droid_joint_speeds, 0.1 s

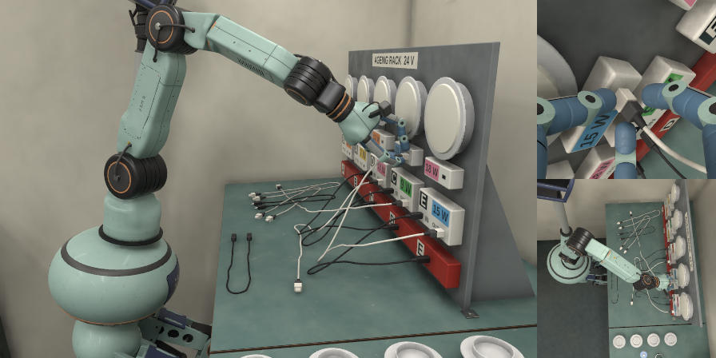R joints 32 7 99 -116 -32 -76, 576 -220 1044, 78 1 -63, -63 -1 -78, 25, tips 0 -17 144, 20 11 146, -20 10 146. Torso joints 128. Base. Camera 248 -1053 1252, 6 96 -29, 100 -7 -4

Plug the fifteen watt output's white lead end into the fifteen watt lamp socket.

[0.00, 0.00, 0.00, -0.01, -0.01, 0.01, 0.78, 0.000, -0.016, 0.010, 0.000, 0.000, 0.000, 0.000, 0.000, 0.000, 0.000, 0.000, 0.000, 0.00]
